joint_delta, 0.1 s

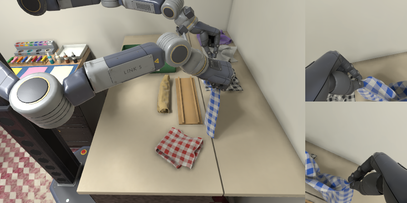R joints 21 81 -75 47 67 -45 32, 763 -117 244, 16 30 -94, 99 0 16, 0, tips 14 41 126, 24 49 125, 7 51 125, -10 43 56, -22 42 51. L joints 11 87 -90 39 69 -40 56, 785 67 241, 20 -37 -91, -97 -22 -13, 0, tips 16 -39 126, 19 -52 126, 7 -45 63, -10 -43 56, -22 -42 51. Torso joints 747. Base. Camera 602 -599 641, -8 71 -70, 100 4 -7

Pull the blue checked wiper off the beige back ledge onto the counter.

R501492500500494506500500t503523492i497491496m499492496r500499500l500500500 L501492499499495507501500t500477491i500519492m500500499r500500499l500500500 T525 B500500500
